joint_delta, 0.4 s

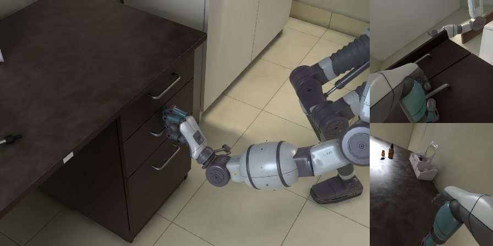R joints 105 47 -49 112 -126 95 -131, 784 -208 528, 0 0 -100, 100 0 0, 119, tips 21 -14 152, 30 130 154, 6 130 155. L joints 51 27 -47 69 16 56 18, 728 54 84, 69 -70 -17, -13 12 -98, 14, tips 24 -34 133, 26 -83 135, 8 -54 93. Torso joints 268. Camera 899 1153 1108, -16 -71 -68, -98 21 1

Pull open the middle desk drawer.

L503497500497499498500501t500500500i500500500m500500500
